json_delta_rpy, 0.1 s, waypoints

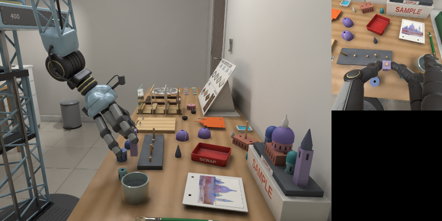R 608 -109 122, 63 17 -76, 27 -96 1, 18, tips 0 -22 176, 30 104 172, 0 19 178, -30 102 173. Base. Camera 912 -757 410, -27 92 -30, 96 28 -1

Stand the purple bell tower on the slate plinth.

{"arm": {"position": {"x": 9.0, "y": 4.7, "z": 2.0}, "rotation": {"roll": 0.0, "pitch": 0.0, "yaw": 0.5}, "grip": 0.02, "thumb": {"thumb_x": 0.0, "thumb_y": 5.1, "thumb_z": -1.5}, "index": {"index_x": 0.0, "index_y": -0.2, "index_z": -0.4}, "middle": {"middle_x": 0.0, "middle_y": -8.7, "middle_z": -3.2}, "ring": {"ring_x": 0.0, "ring_y": -7.0, "ring_z": 4.0}}, "base": {"forward": 0.7, "left": 0.0, "turn_left": 0.0}}
